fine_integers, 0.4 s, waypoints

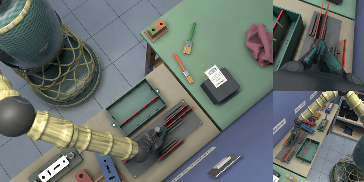R 850 76 60, 10 58 -81, 98 -17 -1, 2. Camera 813 -39 1343, -13 14 -98, 75 67 -1
85030,7585,6045,-20390,-17052,-6544,213

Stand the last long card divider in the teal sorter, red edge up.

84607,7424,13406,-20393,-17060,-6542,0
